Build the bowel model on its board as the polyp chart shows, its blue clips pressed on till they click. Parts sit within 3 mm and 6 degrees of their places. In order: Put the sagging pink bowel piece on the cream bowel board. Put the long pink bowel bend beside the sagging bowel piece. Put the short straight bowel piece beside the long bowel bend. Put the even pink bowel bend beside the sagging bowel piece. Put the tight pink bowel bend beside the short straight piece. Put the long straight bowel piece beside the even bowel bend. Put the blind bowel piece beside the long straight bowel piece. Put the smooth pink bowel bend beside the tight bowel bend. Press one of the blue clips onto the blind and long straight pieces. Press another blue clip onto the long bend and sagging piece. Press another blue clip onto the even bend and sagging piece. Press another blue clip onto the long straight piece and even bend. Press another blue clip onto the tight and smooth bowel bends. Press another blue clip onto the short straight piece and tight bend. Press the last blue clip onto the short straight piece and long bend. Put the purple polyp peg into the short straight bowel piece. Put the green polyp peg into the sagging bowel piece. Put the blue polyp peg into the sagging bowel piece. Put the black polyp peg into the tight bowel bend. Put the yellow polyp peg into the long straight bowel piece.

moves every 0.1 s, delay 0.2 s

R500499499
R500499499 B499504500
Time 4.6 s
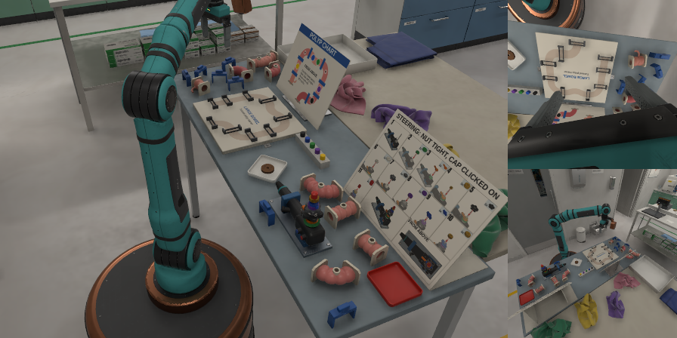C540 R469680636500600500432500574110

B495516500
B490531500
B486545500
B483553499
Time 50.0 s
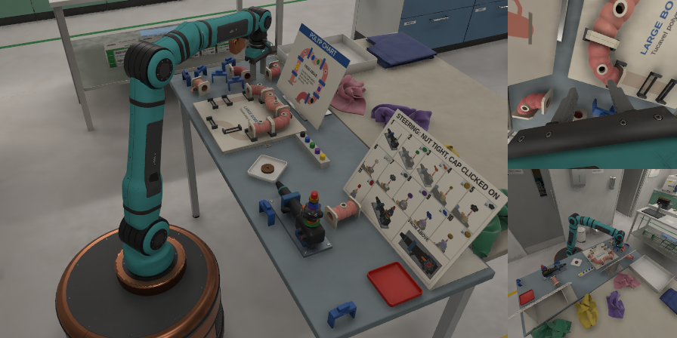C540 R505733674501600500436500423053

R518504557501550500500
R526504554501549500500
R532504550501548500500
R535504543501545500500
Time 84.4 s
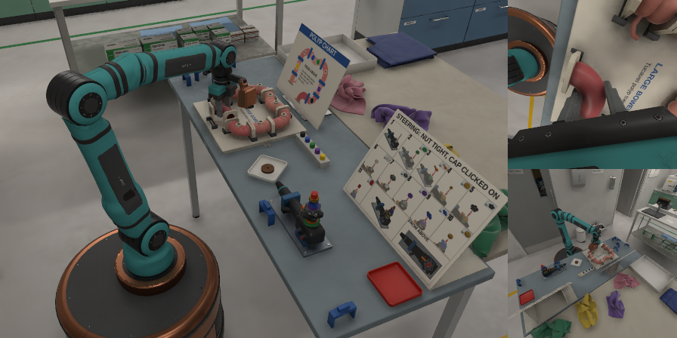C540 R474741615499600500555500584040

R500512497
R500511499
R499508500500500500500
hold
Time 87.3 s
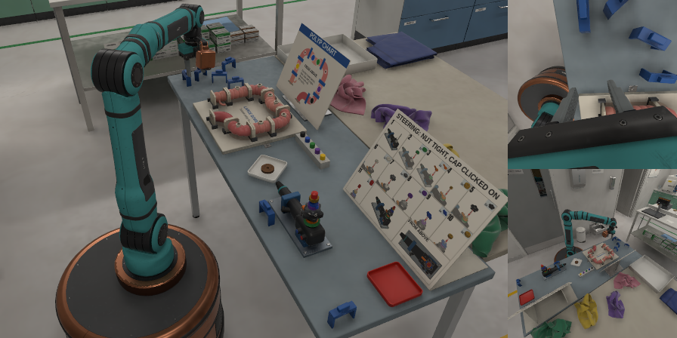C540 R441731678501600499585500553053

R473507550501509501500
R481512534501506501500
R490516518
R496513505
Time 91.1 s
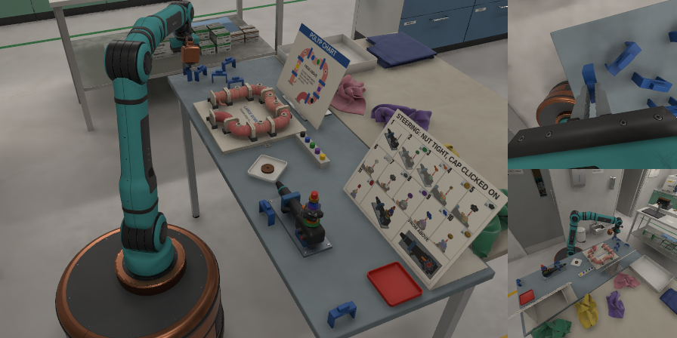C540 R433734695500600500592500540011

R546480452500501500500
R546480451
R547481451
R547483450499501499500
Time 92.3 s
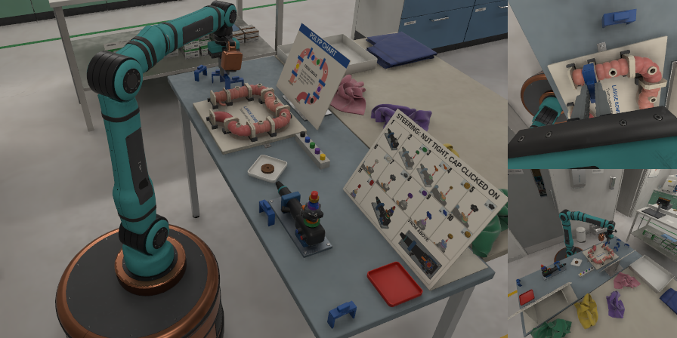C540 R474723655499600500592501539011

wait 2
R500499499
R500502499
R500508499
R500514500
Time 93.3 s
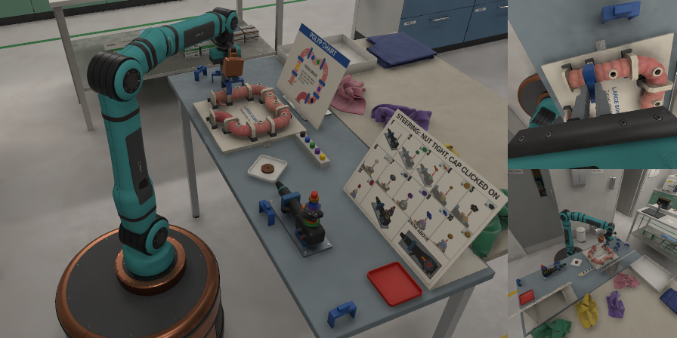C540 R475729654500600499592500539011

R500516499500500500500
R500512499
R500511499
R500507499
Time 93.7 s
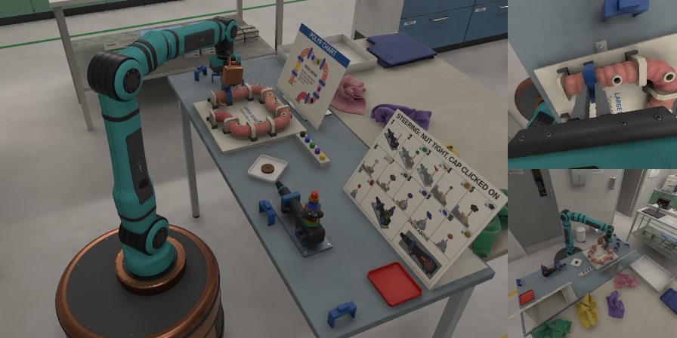C540 R474736654500600500593500538011

R500500499
R500496499
hold
R500495499
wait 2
R500495499500500500517
hold
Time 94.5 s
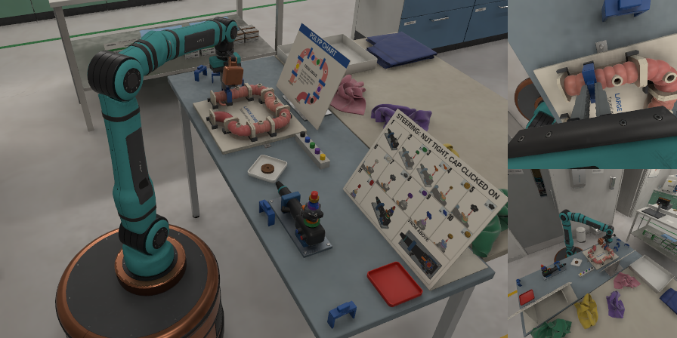C540 R474736654500600500592500538011

hold
hold
R499495499
R499485500500499500500
R497479508499493499500
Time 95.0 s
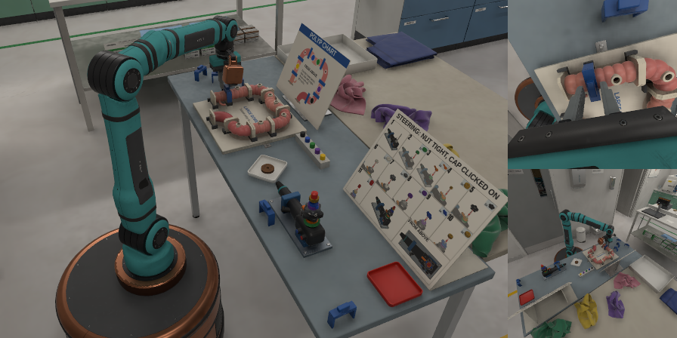C540 R475735654500600500592500538028

R494478521498483499500
R490486537496472498500
R487495549495464497500
R485502557494459495500
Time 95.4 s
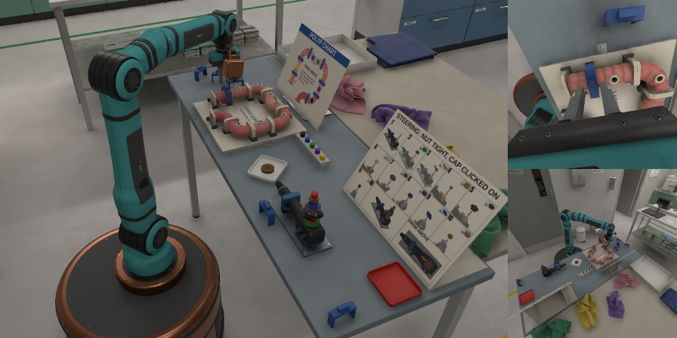C540 R474730657501600499589499545028

R485507560495456494500
R485508560496456493500
R485509559497457493500
R486508555498460494500
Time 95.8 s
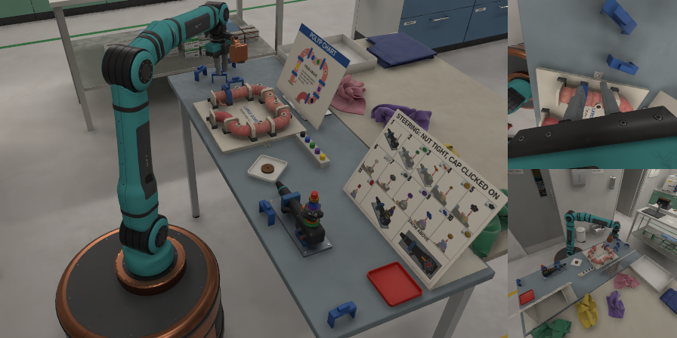C540 R469730675508600494560500580028

R488508549499465494500
R492509537500473496500
R495511522501483497500
R497511510
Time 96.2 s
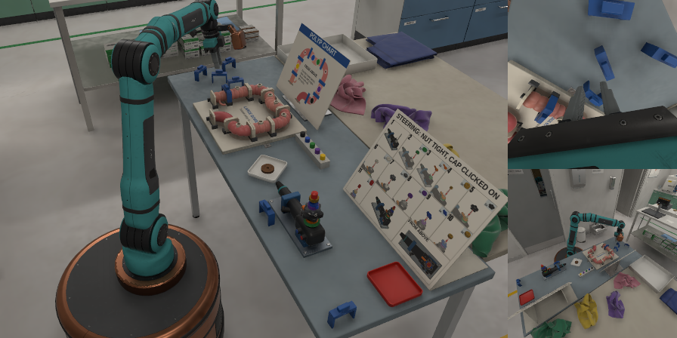C540 R464733695518598496516501599028

R499506503501497499500
hold
R500499499
hold
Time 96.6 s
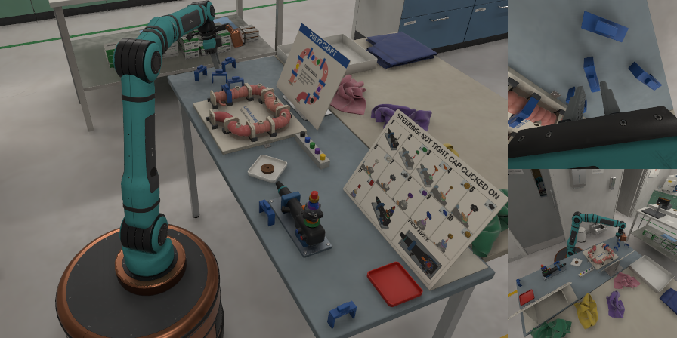C540 R463737701521598499500501600028

hold
R501506498
R503512498
R504517498
R504515499
R502509499
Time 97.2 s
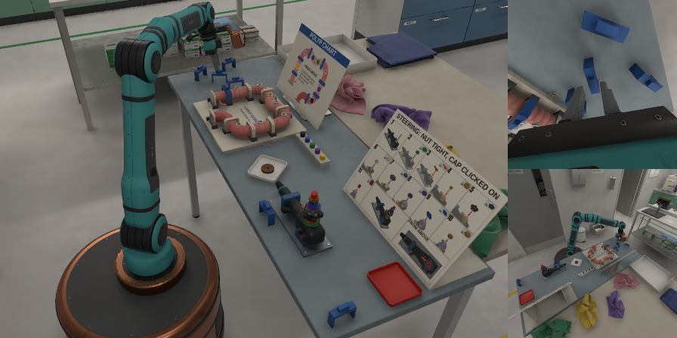C540 R463740701521598500500500600028

hold
hold
hold
R500499499500500500472
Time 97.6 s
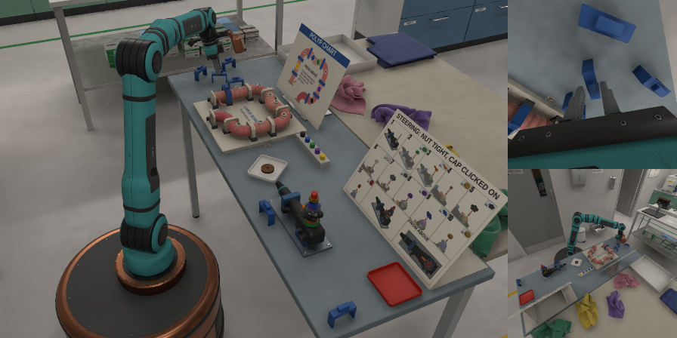C540 R464743701521598500500500600028

hold
hold
hold
R500497498
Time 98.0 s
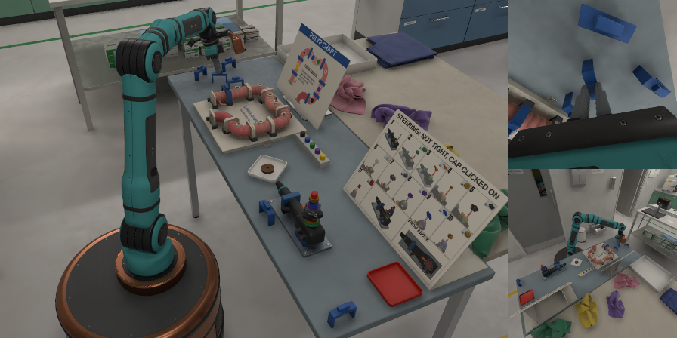C540 R464743701521598499500501600011

R500487498
R501475496
R508461489501499500500
R516454478501497500500
R527454466500495500500
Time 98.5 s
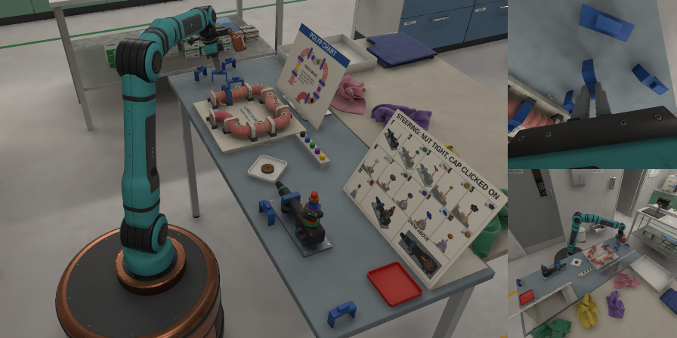C540 R464740701521598499500501600011

R534460456500494500500
R540471450500493500500
R542480446500493500500
R544487445499492500500
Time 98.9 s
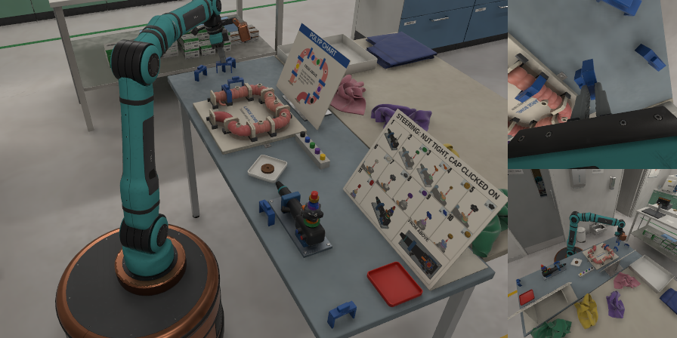C540 R472726692521598501495500600011

R544491444499492499500
R545493444499492499500
R544495443500492499500
R544497443500492499500
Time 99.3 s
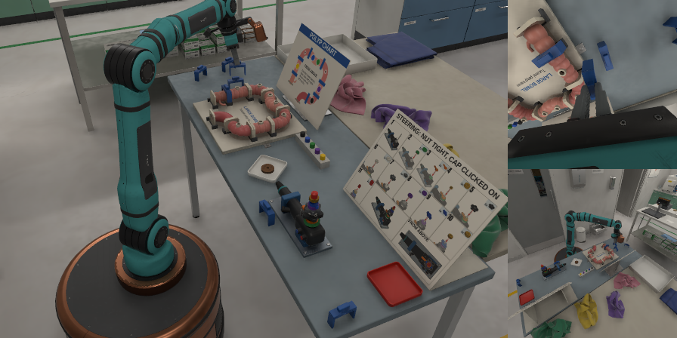C540 R487721674520598503486500599011

R544498443500492500500
R545499444500492499500
R545499444500492499500
R544499444499492499500
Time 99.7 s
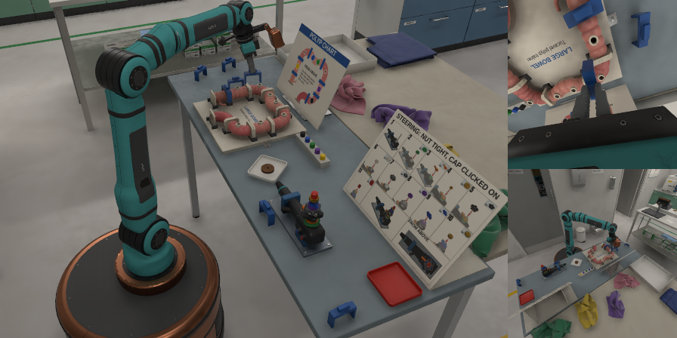C540 R502720655520598505477500597011

R543499444499493499500
R541500447499493500500
R537503453500494500500
R527509466500495500500
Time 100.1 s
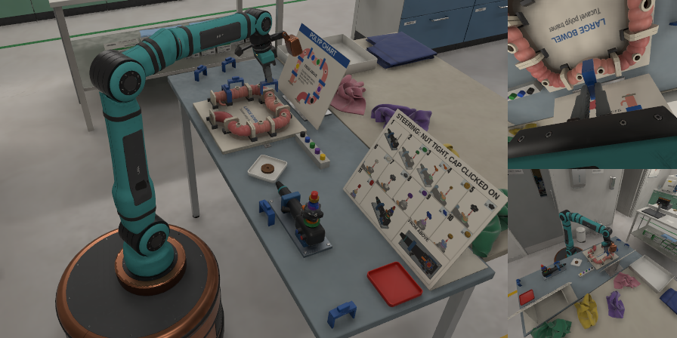C540 R517720636520598507467500595011

R516513480
R506512491
R501506497
hold
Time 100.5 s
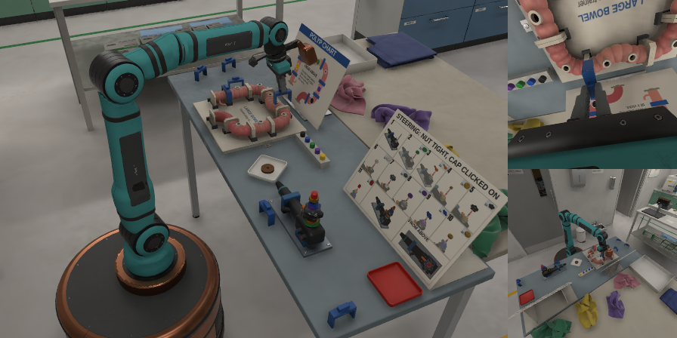C540 R528722623519598508462500592011

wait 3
R499499500
R499499501
hold
hold
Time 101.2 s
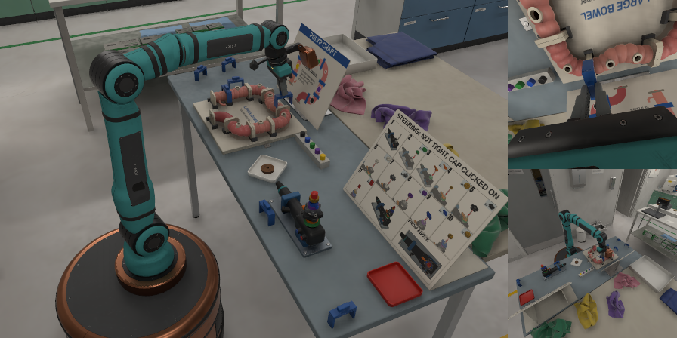C540 R529724622519598508462500592011

hold
R499505500500500499500
R499511500499499499500
R499518500
R499522499
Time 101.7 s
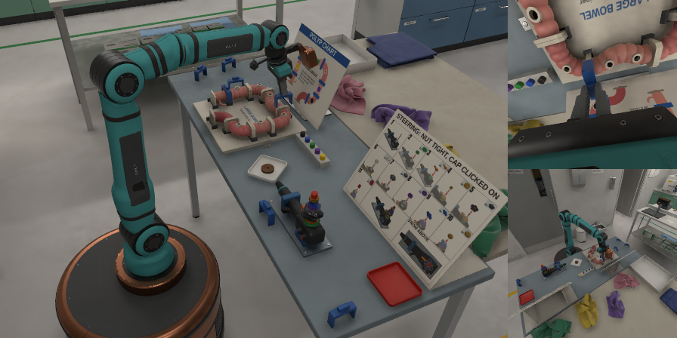C540 R529725623519598508462500592011

R499523499
R499521499
R499518499
R499514500
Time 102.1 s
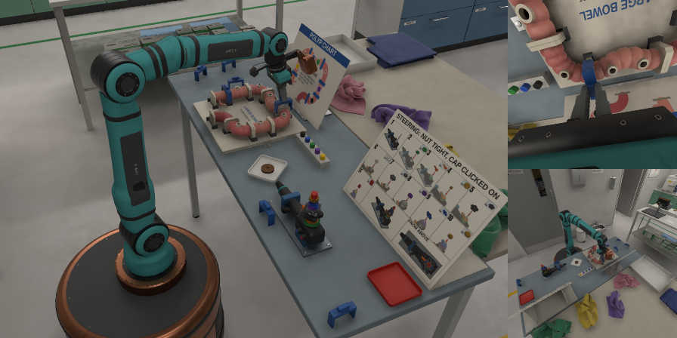C540 R529732623520598507461501592011

R499511499
R499510499
R499504500500500500500
R499497500
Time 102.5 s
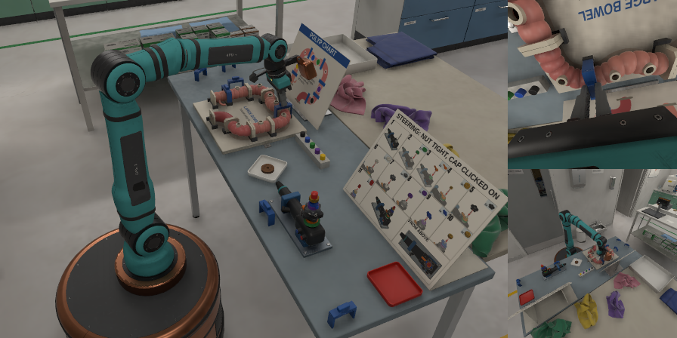C540 R528736623520598507461501592011

R499495500
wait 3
R499495500500500500517
hold
hold
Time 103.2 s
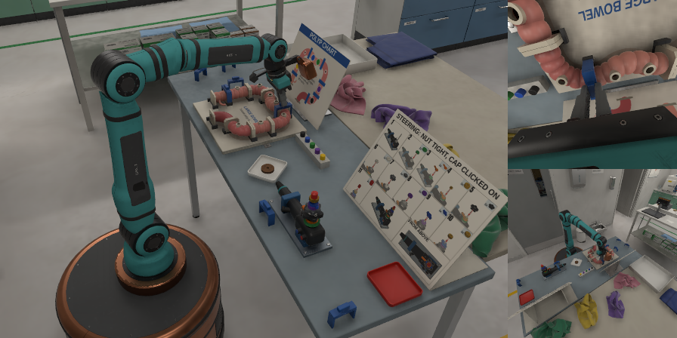C540 R528736623520598507461501592011

R499499499
R498494499
R496483498
R492471500500497500500
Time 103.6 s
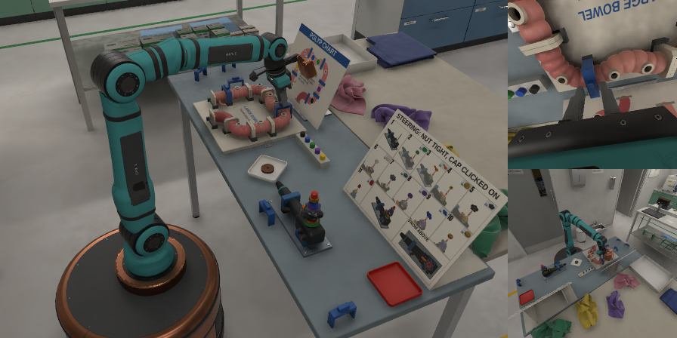C540 R528735623520598507461501592028

R489463503500492500500
R485467512499482501500
R480481523499469502500
R476496533498458503500
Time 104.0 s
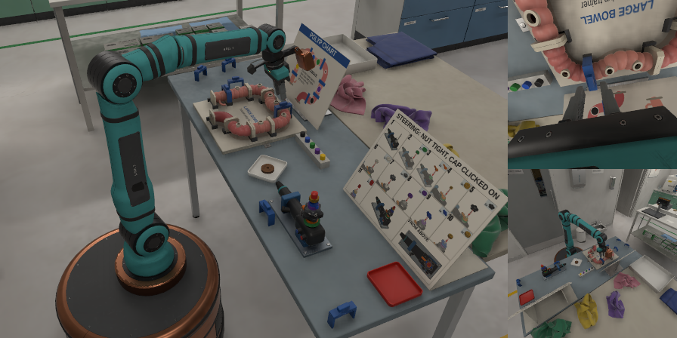C540 R526726623520598508456501590028

R474504537498452503500
R473506538498451503500
R473506537498450503500
R473507537497450502500
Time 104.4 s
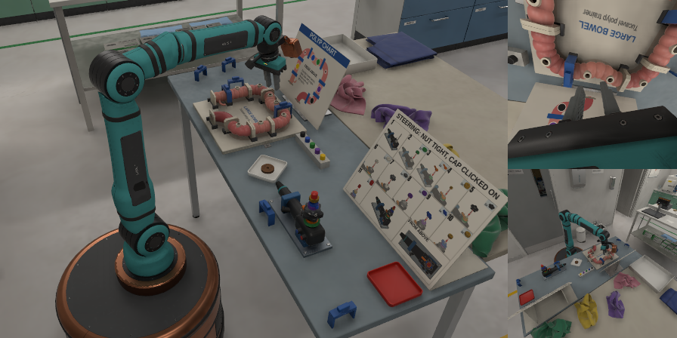C540 R518724634512598513419502559028

R473507536497450502500
R473507537497450501500
R473507536497450501500
R473506536497450500500
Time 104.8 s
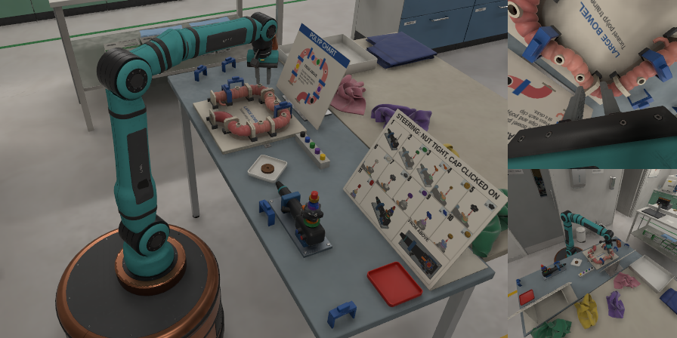C540 R508727648501599512400501497028

R473507536497450500500
R474506536497450499500
R475507535497450499500
R475507536498450498500
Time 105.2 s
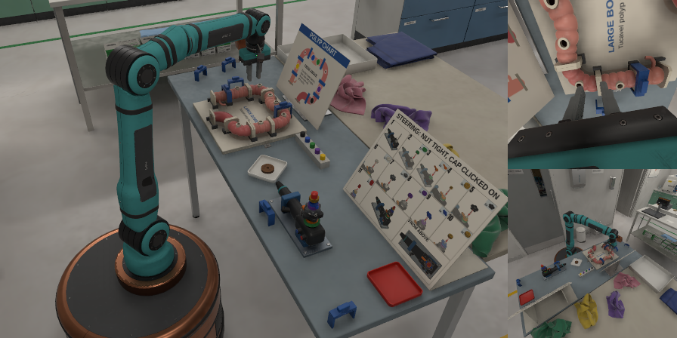C540 R500729659496600508415501447028

R475506536498449498500
R475506536499450497500
R476506535499450497500
R478506534499453497500
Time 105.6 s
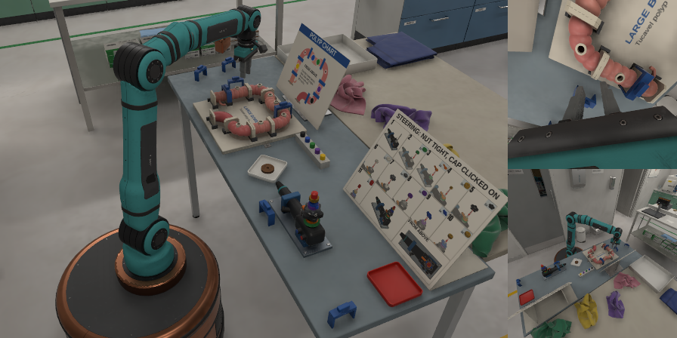C540 R491731672496600502460500408028

R480506530500458498500
R484507524500467498500
R489511515501478499500
R494511508500488499500
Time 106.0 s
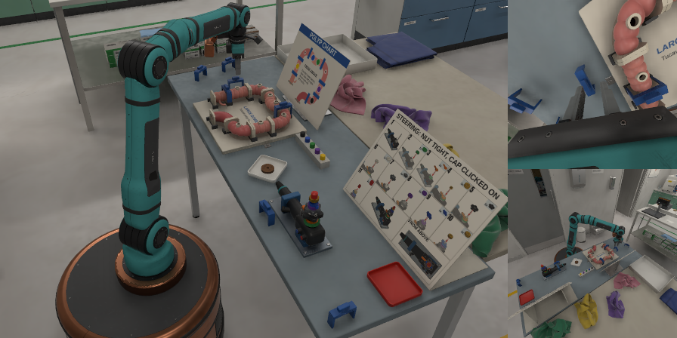C540 R484734683499600500514500401028

hold
R499502500
hold
hold
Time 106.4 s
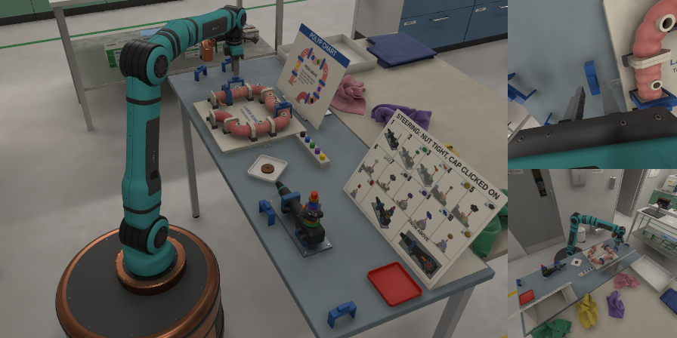C540 R482737686500600500529499404028

hold
hold
hold
R501498498
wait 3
R500506498
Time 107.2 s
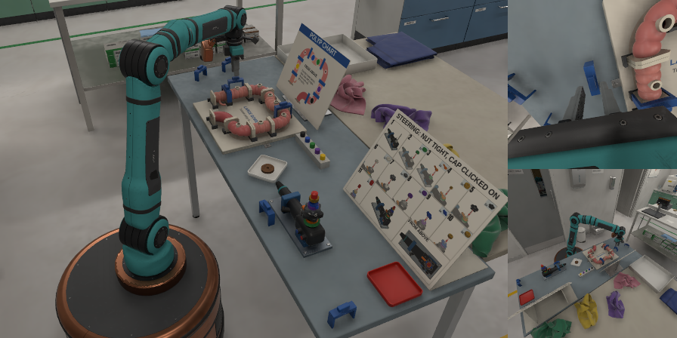C540 R482737686500600500528500404028

R500513498
R500517499
R500516499
R500510499
hold
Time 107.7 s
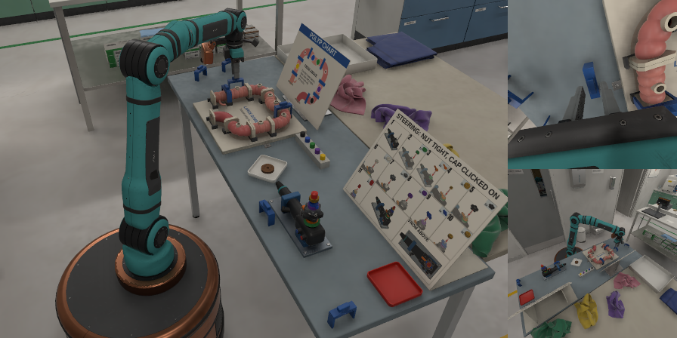C540 R482742686500600500528500404028

hold
hold
R500499499500500500472
hold
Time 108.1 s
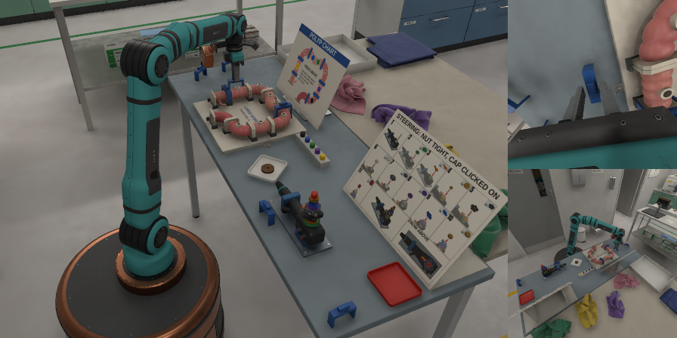C540 R482744686500600500528500404028

hold
hold
R500497498
R500488498
R501477497
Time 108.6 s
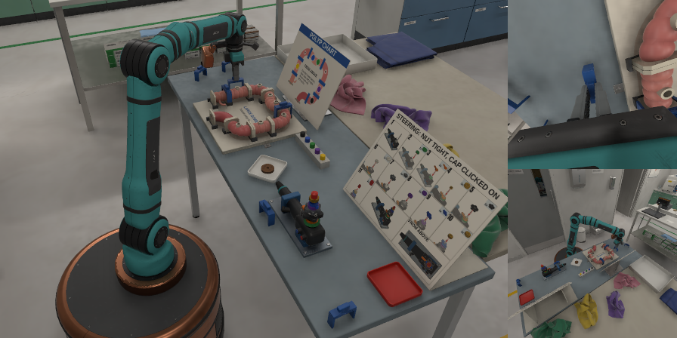C540 R482744686500600499528499404011

R507465492501499500500
R515459484501498500500
R525457474500497500500
R533459467500497500500
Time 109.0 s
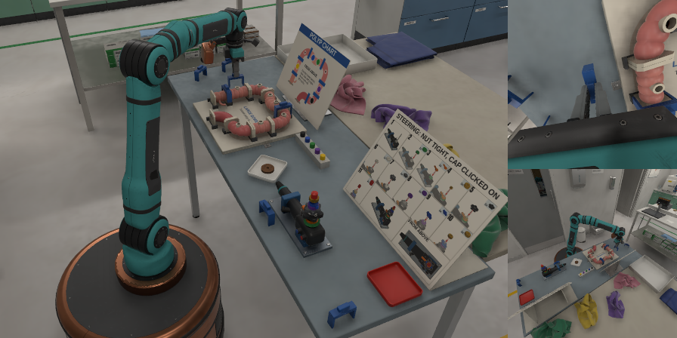C540 R483737685500600500529500404011

R539466462499497500500
R542473458499497500500
R544482455499497500500
R544490455500496499500
